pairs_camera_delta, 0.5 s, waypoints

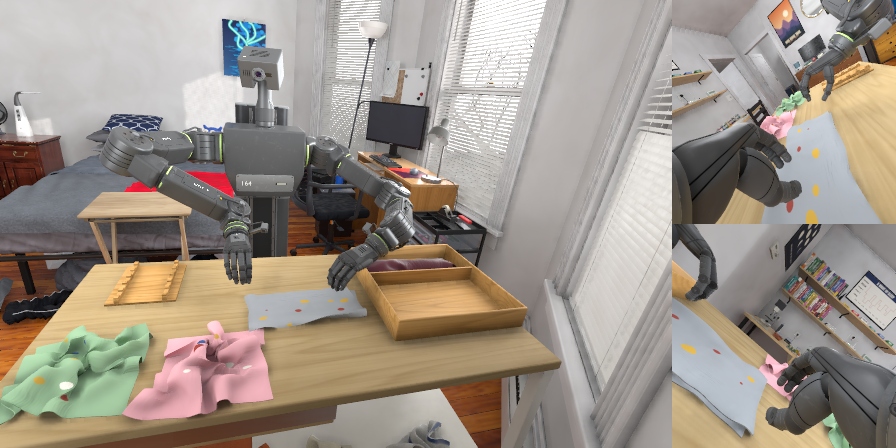R -217 133 811, 11 99 -10, 29 -13 -95, 27, tips 13 19 104, 18 59 105, 3 60 105, -11 60 102, -23 62 92. L 5 144 829, -43 86 27, 69 12 72, 25, tips 13 -22 105, 18 -59 106, 3 -60 105, -11 -60 102, -23 -62 92. Base. Camera 499, 8 -93 -37

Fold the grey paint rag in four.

R: position x=-118 y=+10 z=-105 rotation rx=+18.6 ry=-28.0 rz=+2.8 grip=+1 thumb thumb_x=+0 thumb_y=-1 thumb_z=+0 index index_x=+0 index_y=+0 index_z=+0 middle middle_x=+0 middle_y=-1 middle_z=+0 ring ring_x=+0 ring_y=+0 ring_z=+0 little little_x=+0 little_y=+0 little_z=+0 | L: position x=-123 y=+11 z=-44 rotation rx=-3.2 ry=+26.2 rz=-9.1 grip=+3 thumb thumb_x=+0 thumb_y=+2 thumb_z=+0 index index_x=+0 index_y=-1 index_z=+0 middle middle_x=+0 middle_y=+0 middle_z=+0 ring ring_x=+0 ring_y=+0 ring_z=+0 | base forward=+0 left=+0 turn_left=+0.0
